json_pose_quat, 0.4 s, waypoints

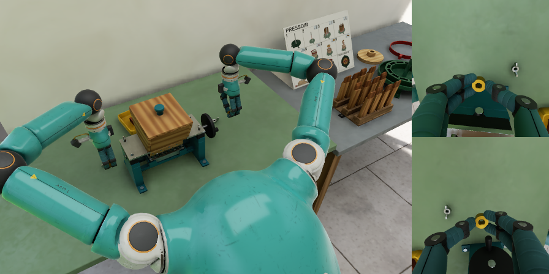R 508 -271 120, -7 0 -100, -100 0 7, 11, tips 0 -15 146, 12 13 147, -12 14 146. L 493 208 119, -7 0 -100, 100 -2 -7, 12, tips 0 15 145, 12 -14 146, -12 -14 146. Base. Camera -283 274 921, 62 -35 -70, -49 -87 -1
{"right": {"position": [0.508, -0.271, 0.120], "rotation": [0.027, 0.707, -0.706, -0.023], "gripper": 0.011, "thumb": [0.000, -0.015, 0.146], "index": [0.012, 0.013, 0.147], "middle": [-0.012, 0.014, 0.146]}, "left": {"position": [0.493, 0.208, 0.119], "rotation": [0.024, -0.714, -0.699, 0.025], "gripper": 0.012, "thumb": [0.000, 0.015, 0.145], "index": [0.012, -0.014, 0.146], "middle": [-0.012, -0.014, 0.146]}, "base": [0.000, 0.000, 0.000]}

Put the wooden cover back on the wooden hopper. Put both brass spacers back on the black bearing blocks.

{"right": {"position": [0.493, -0.222, 0.183], "rotation": [0.028, 0.707, -0.706, -0.024], "gripper": 0.000, "thumb": [0.000, -0.007, 0.142], "index": [0.012, 0.006, 0.144], "middle": [-0.012, 0.008, 0.144]}, "left": {"position": [0.515, 0.166, 0.189], "rotation": [0.024, -0.714, -0.699, 0.026], "gripper": 0.000, "thumb": [0.000, 0.008, 0.142], "index": [0.012, -0.008, 0.144], "middle": [-0.012, -0.008, 0.145]}}
